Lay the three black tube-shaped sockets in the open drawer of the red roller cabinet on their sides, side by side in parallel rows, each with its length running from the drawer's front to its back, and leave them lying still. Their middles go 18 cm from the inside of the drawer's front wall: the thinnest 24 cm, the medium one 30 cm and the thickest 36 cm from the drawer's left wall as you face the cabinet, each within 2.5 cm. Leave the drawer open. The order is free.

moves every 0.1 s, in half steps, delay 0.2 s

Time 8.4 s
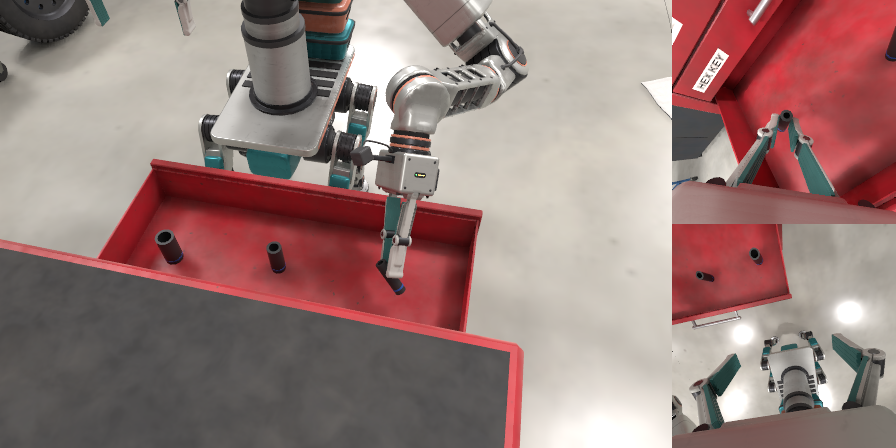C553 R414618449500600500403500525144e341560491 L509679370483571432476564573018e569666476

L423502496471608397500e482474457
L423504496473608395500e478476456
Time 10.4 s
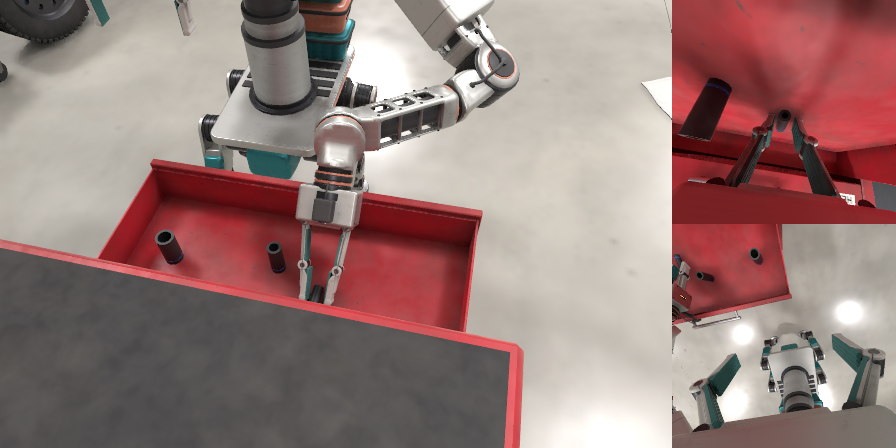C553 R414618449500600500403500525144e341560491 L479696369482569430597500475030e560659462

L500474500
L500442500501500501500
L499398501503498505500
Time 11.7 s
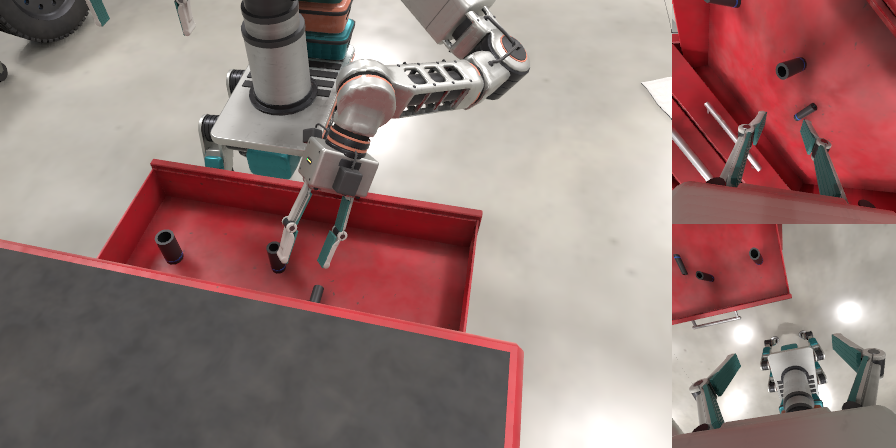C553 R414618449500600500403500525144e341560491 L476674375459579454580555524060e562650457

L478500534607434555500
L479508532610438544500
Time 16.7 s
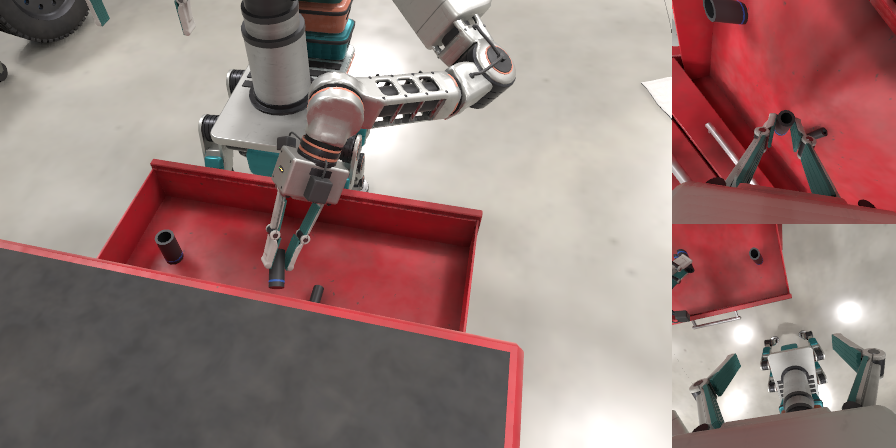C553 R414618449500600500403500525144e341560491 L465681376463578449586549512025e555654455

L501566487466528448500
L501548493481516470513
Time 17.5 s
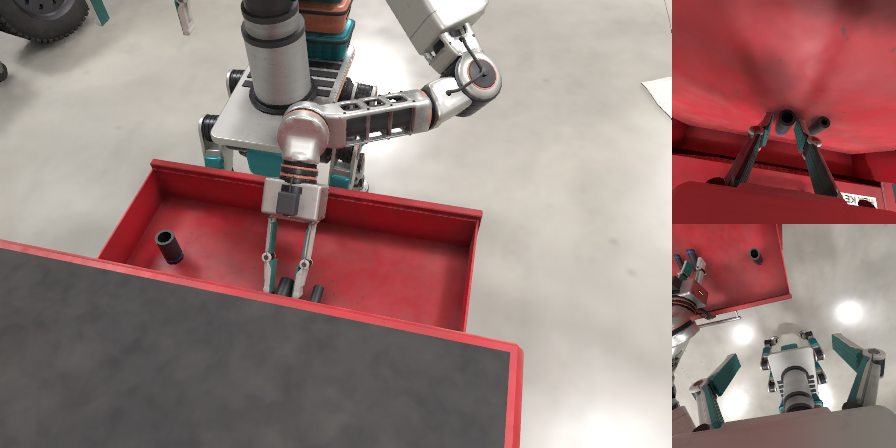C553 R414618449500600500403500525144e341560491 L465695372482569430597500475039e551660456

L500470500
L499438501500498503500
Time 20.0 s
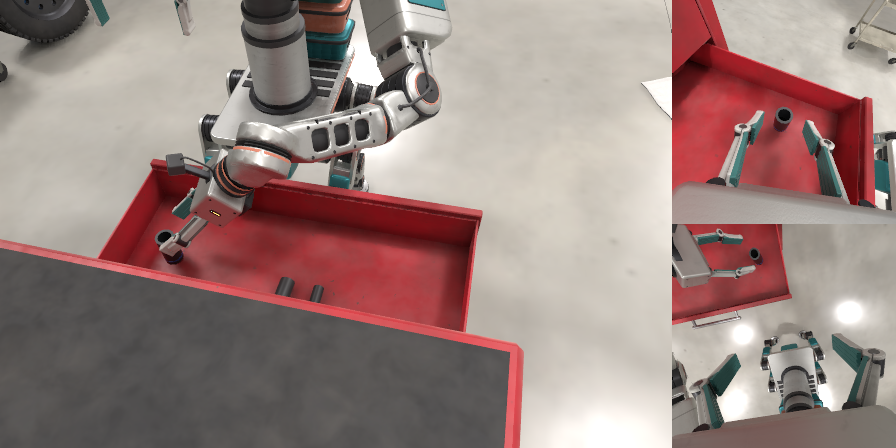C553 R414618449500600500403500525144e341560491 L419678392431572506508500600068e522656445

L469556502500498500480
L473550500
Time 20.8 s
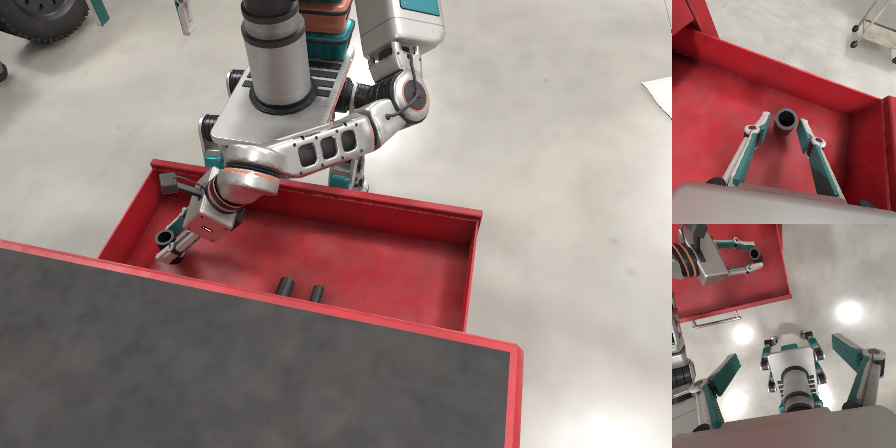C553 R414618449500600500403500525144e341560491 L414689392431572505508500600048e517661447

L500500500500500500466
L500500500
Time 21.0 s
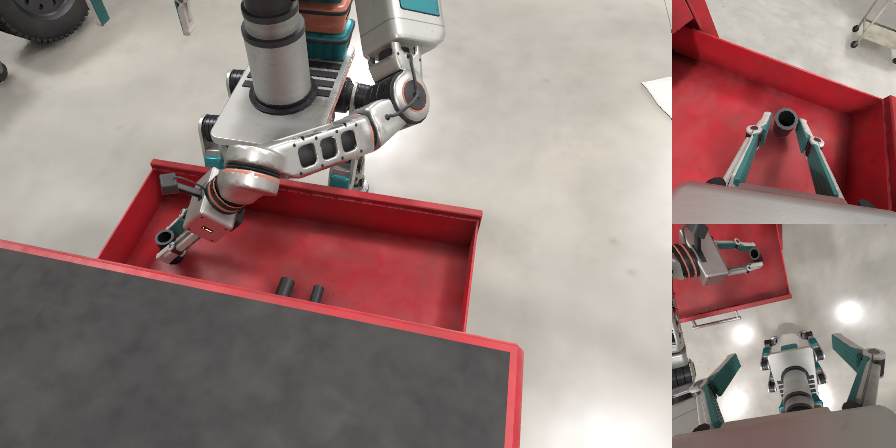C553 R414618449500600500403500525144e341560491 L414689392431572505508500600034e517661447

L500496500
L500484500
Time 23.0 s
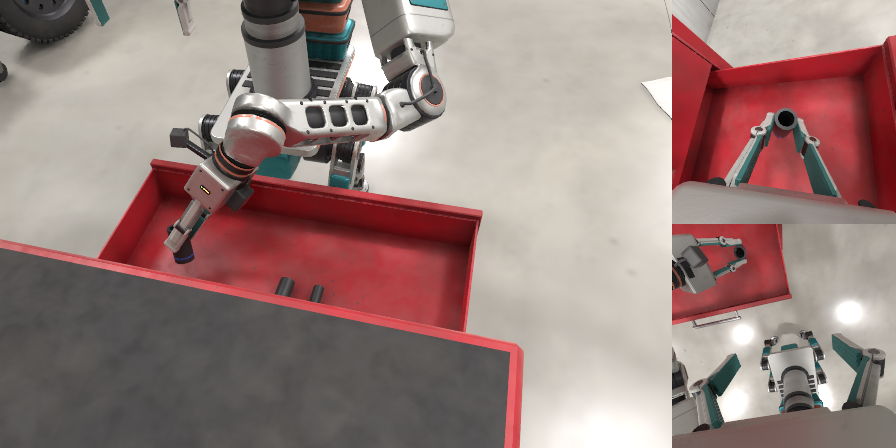C553 R414618449500600500403500525144e341560491 L424679388440578482537546581033e525659447

L581506463402570418500
L580530464408568411500
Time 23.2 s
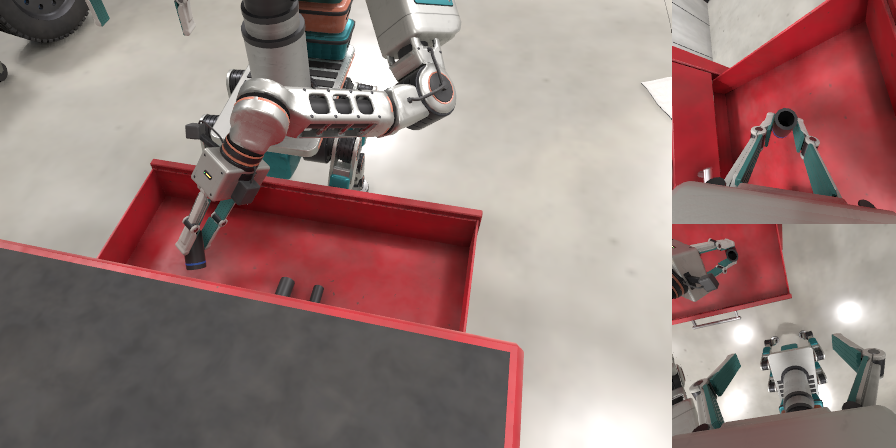C553 R414618449500600500403500525144e341560491 L428679386446580472552558563033e530659447

L577556464416566404500
L570576469431556409500
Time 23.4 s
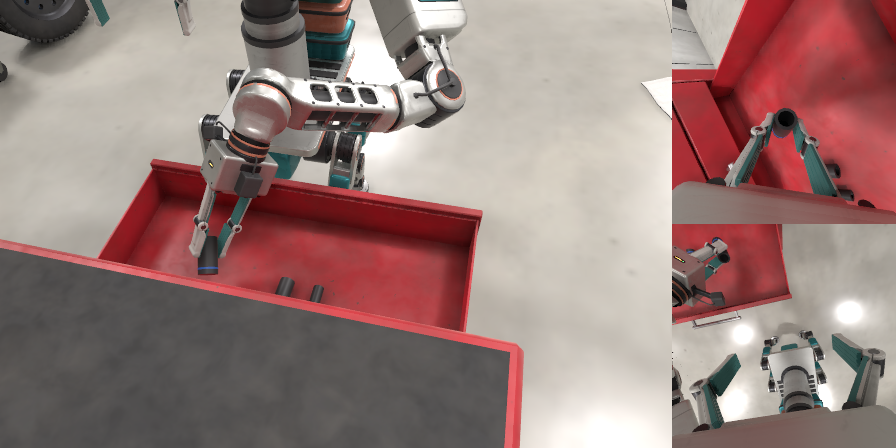C553 R414618449500600500403500525144e341560491 L436680382458579456578557527033e534658448

L558582474446546422500
L539566484466530445500
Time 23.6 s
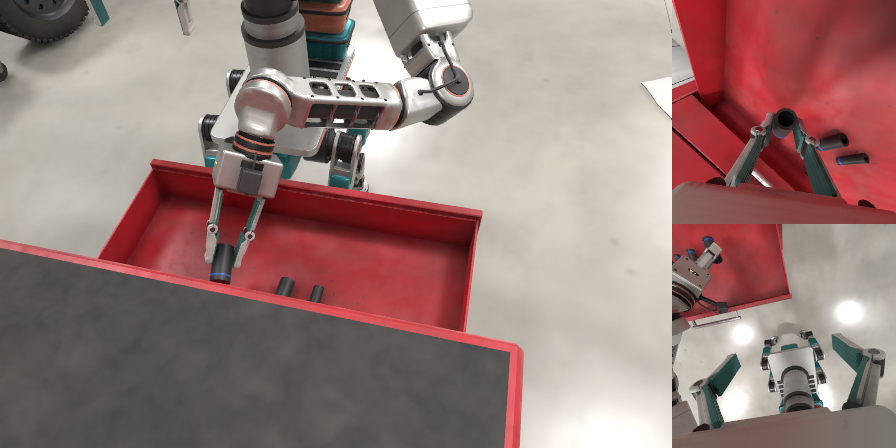C553 R414618449500600500403500525144e341560491 L442683379468576444592539501033e537657448

L522546490480518469512
hold
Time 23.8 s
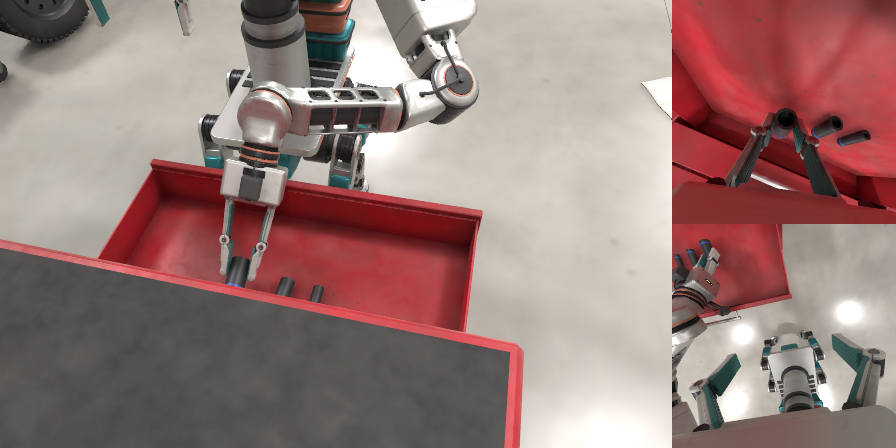C553 R414618449500600500403500525144e341560491 L447689377477572435597516483033e539658450

L504512498497502495500
hold
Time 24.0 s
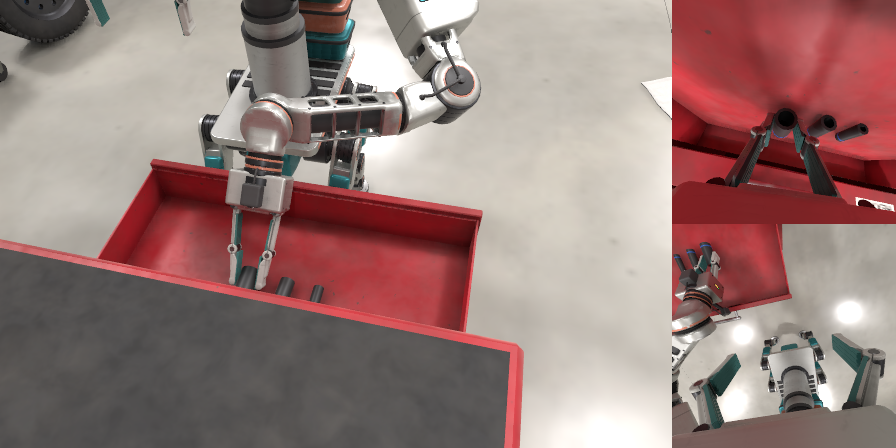C553 R414618449500600500403500525144e341560491 L449694376481570431597503476035e540659450

hold
hold
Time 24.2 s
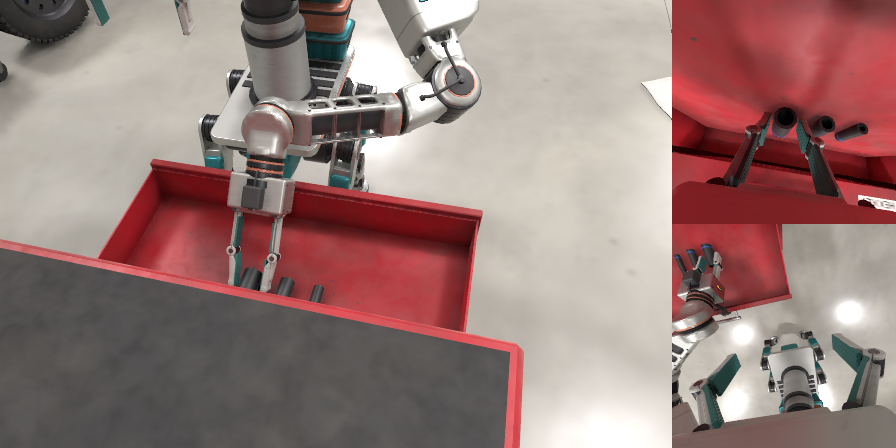C553 R414618449500600500403500525144e341560491 L450695376482569430597500475045e541659451

hold
hold
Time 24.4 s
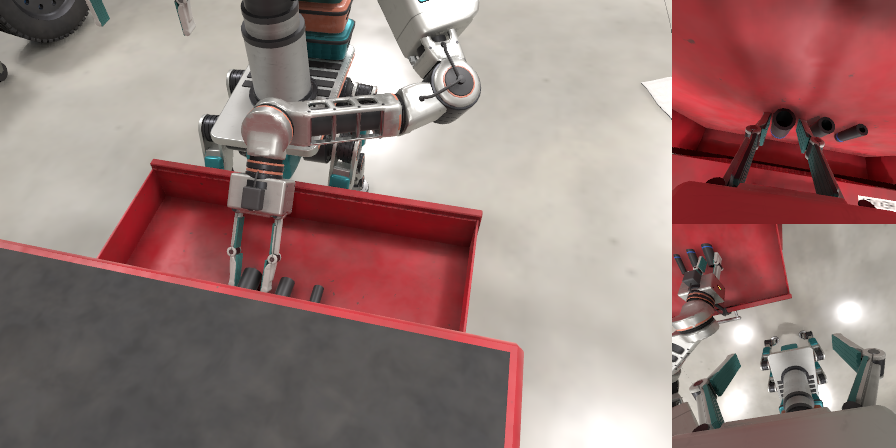C553 R414618449500600500403500525144e341560491 L450695376482569430597500475045e540659451

L502482504
L502462510
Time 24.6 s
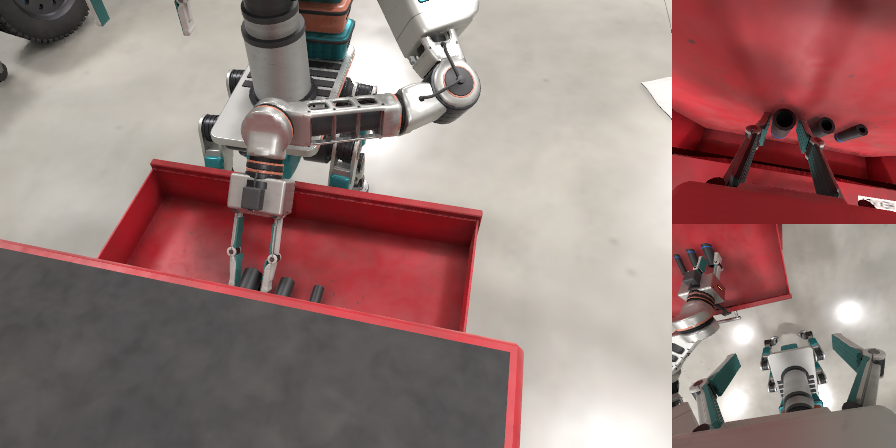C553 R414618449500600500403500525144e341560491 L450695376482569430597500475045e540659451

L505426521
L508400534500500500540
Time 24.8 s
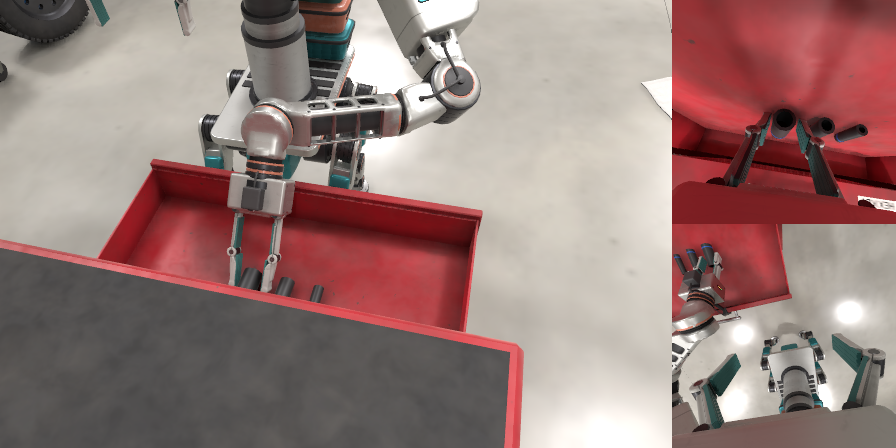C553 R414618449500600500403500525144e341560491 L450695376482569430597500475045e540659451

L511378547500500500540
L516368560500500500540
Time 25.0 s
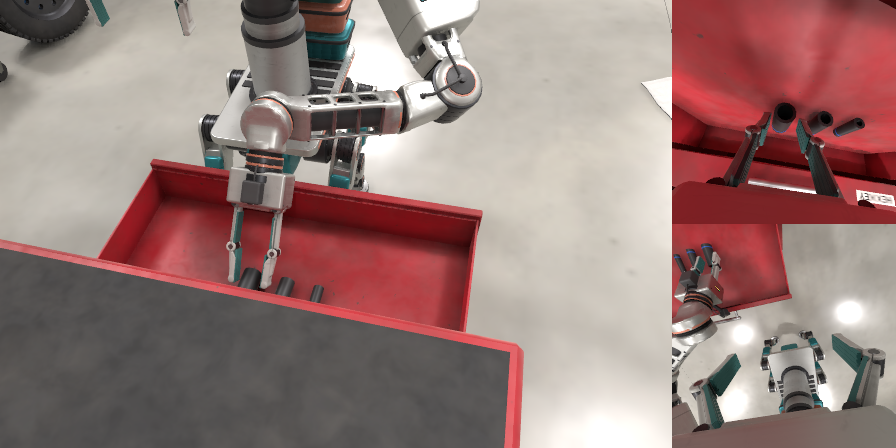C553 R414618449500600500403500525144e341560491 L450691377482569430597500475045e541658450

L518374567501500499540
L518386567501500499540
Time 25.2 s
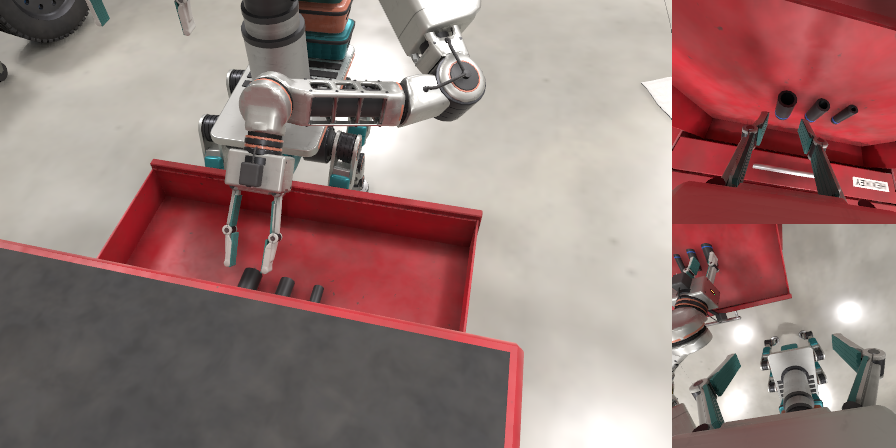C553 R414618449500600500403500525144e341560491 L451682380482569430597500475063e542655449

L512422550501500499540
L509456529501500499519
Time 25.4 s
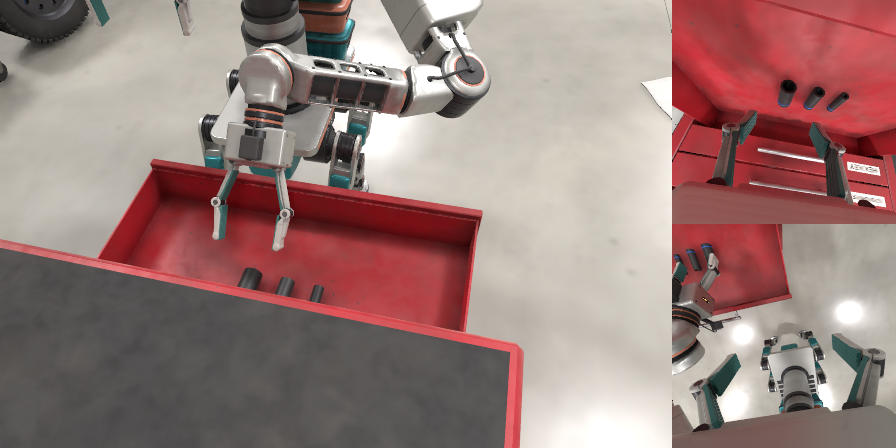C553 R414618449500600500403500525144e341560491 L452672385482569430597501475100e543652448

hold
hold
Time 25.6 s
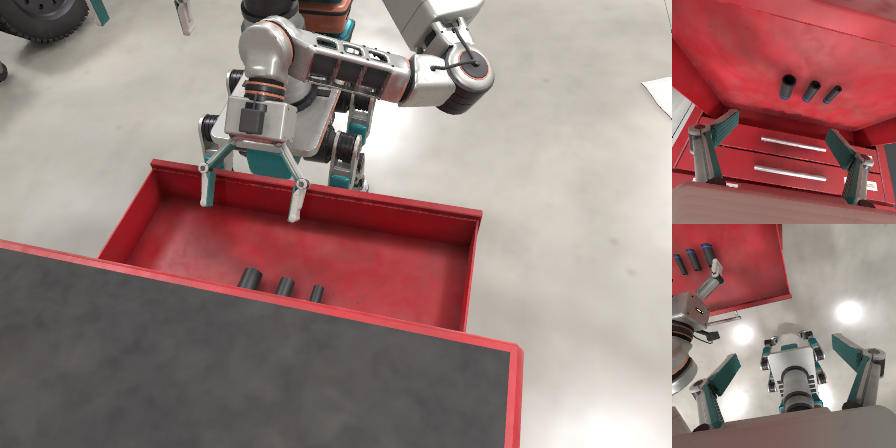C553 R414618449500600500403500525144e341560491 L453664390481569430597500475140e544649446

hold
hold
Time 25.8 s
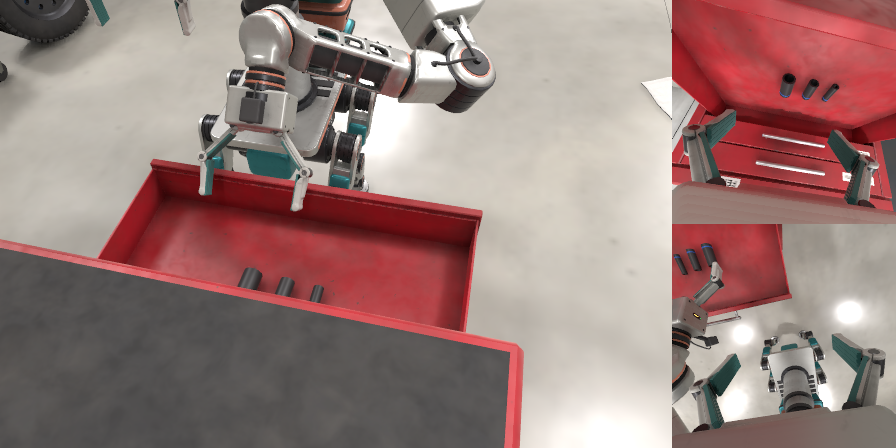C553 R414618449500600500403500525144e341560491 L454663391482569430597500475144e544648446

hold
hold
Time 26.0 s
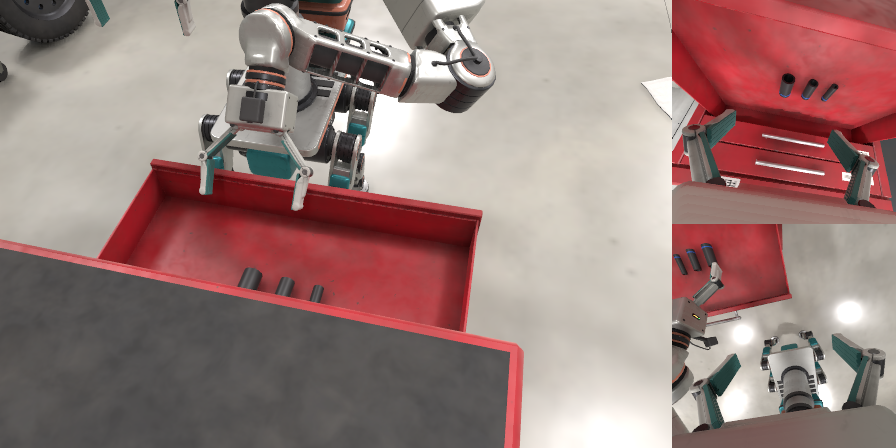C553 R414618449500600500403500525144e341560491 L454662391482570430597500475144e544648446

hold
hold
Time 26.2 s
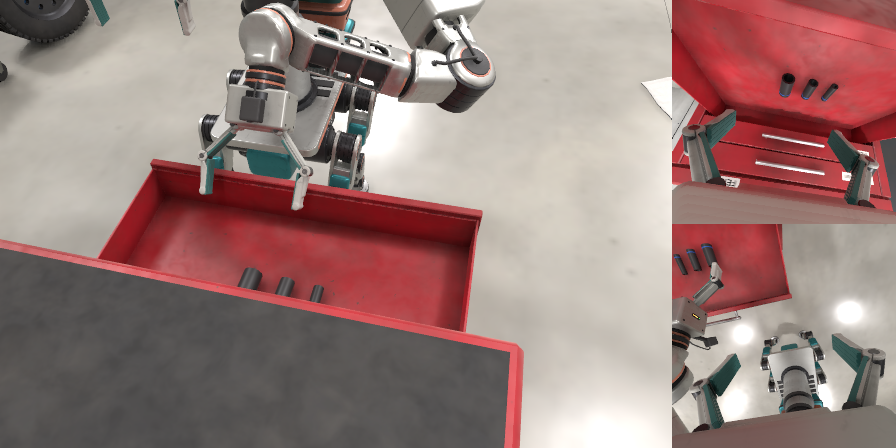C553 R414618449500600500403500525144e341560491 L454662391482570430597500475144e544647446

hold
hold
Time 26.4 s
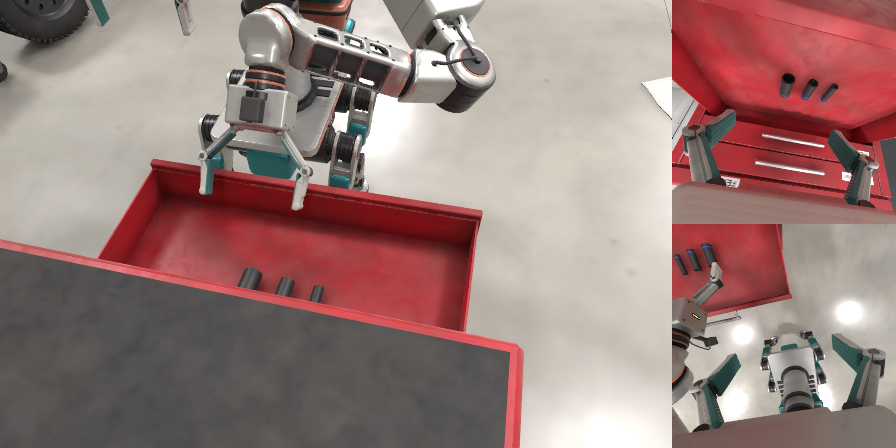C553 R414618449500600500403500525144e341560491 L454662391482570430597500475144e544647446

hold
hold
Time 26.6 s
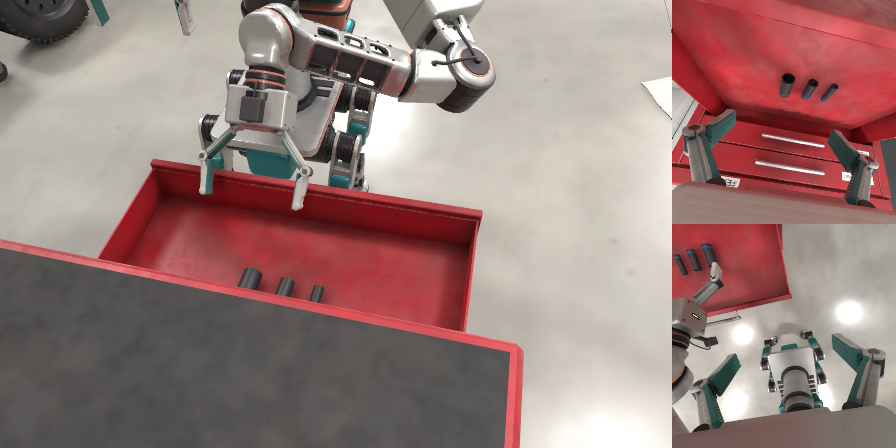C553 R414618449500600500403500525144e341560491 L454662391482570430597500475144e544647446

hold
hold
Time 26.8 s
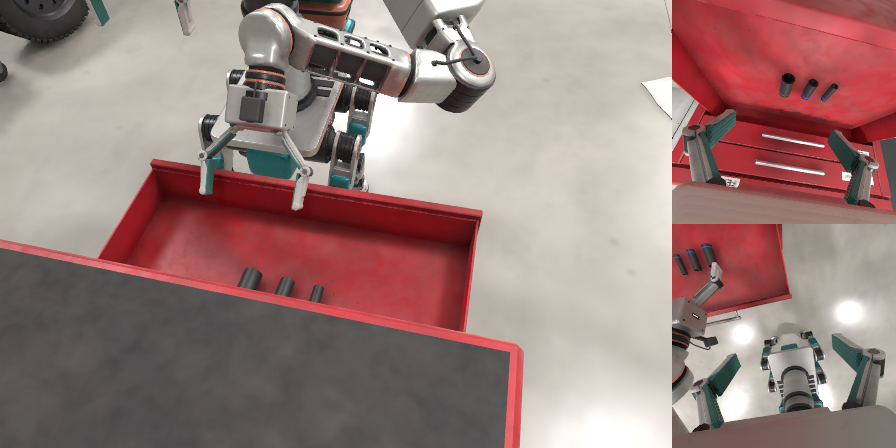C553 R414618449500600500403500525144e341560491 L454662391482570430597500475144e544647446

done
